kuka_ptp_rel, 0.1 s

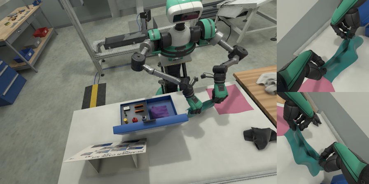R joints 105 34 -106 91 -100 47 -150, 575 -46 980, -1 -2 -100, 83 55 -2, 1, tips 15 40 123, 21 54 125, 4 58 125, -13 51 122, -28 52 109. L joints 64 41 -59 109 42 -84 51, 534 108 978, -1 0 -100, -100 9 1, 0, tips 15 -40 123, 21 -53 125, 5 -52 124, -13 -47 122, -28 -49 109. Torso joints 280. Base. Camera 974 -364 1781, -62 -4 -78, 12 98 -14

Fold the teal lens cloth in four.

R: PTP_REL {A1 0.45, A2 0.63, A3 -0.18, A4 1.64, A5 0.03, A6 1.18, A7 0.96}
R: GRIP(0.0)
L: PTP_REL {A1 0.00, A2 0.25, A3 -0.16, A4 1.13, A5 0.82, A6 -1.07, A7 0.51}
